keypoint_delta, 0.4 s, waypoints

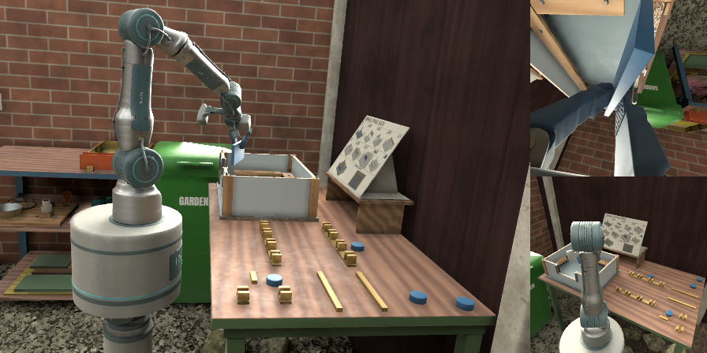R -90 283 1704, 10 79 60, -99 0 15, 10. Base. Camera 1312, 2 23 97, 100 -7 0

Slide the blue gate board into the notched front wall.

R457527631445486524465486510 B500500500
